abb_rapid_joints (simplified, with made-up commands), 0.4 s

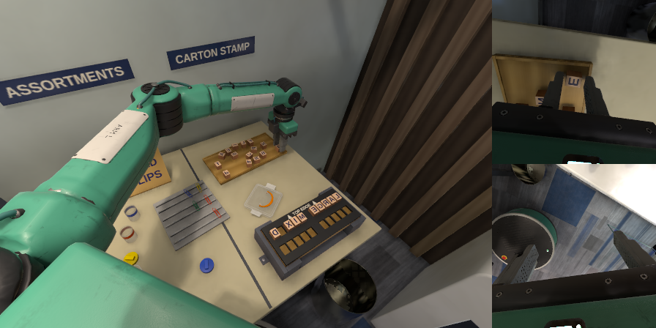R joints 30 124 -21 117 122 -88 11, 346 -531 307, 0 0 -100, 0 -100 0, 110. L joints 86 20 -96 62 90 -82 1, 740 139 33, 0 0 -100, -65 -76 0, 30. Torso joints 461. Base. Head 22 45. Camera 129 28 553, 65 26 -71, 37 -93 0
T_ROB_R: MoveAbsJ [30.4,123.9,-21.2,117.0,121.7,-88.3,11.3], v10, fine, tool0;
T_ROB_R: g_MoveTo 110.0;
T_ROB_L: MoveAbsJ [86.4,20.3,-95.9,62.1,90.4,-81.7,1.4], v10, fine, tool0;
T_ROB_L: g_MoveTo 30.1;
Set_torso [460.6];
Set_base [0.0,0.0,0.0];
Set_head [21.6,45.4];

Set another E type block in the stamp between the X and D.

T_ROB_L: MoveAbsJ [86.2,20.4,-96.1,62.5,89.8,-81.2,1.8], v20, fine, tool0;
T_ROB_L: g_MoveTo 0.1;
Set_base [0.1,0.0,0.0];
Set_head [21.5,45.4];
